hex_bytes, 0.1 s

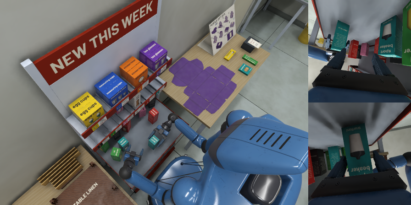R 96 1397 440, -59 44 -68, 75 0 -66, 79. L -32 1329 363, 24 58 78, -96 0 29, 79. Base. Camera 2160, 6 87 48, 100 -7 0

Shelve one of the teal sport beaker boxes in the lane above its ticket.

7FE7FD82680080080029E800800800800800800294800800800
